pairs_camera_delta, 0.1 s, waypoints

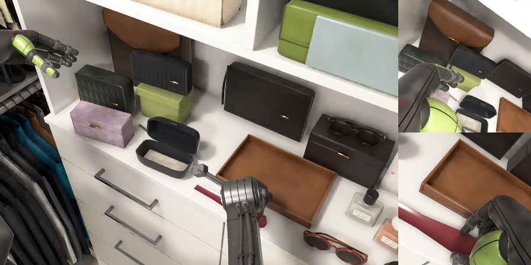R 96 181 938, -14 66 74, 55 -57 61, 14, tips 15 26 124, 16 68 125, 6 44 65, -10 40 58, -21 40 53. L -279 -143 806, 85 46 24, -3 50 -87, 96, tips 15 12 123, 21 -106 124, 4 -106 125, -13 -107 122, -28 -104 102. Camera 803, 1 -71 -70

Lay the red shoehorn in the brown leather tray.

R: position x=+0 y=-3 z=-3 rotation rx=+0.1 ry=+0.3 rz=+0.7 grip=-13 thumb thumb_x=+1 thumb_y=+13 thumb_z=-4 index index_x=+2 index_y=-13 index_z=-4 middle middle_x=+0 middle_y=+1 middle_z=-3 ring ring_x=+0 ring_y=+0 ring_z=-1 little little_x=+0 little_y=+0 little_z=-1 | L: position x=+0 y=+0 z=+0 rotation rx=+0.0 ry=+0.0 rz=+0.0
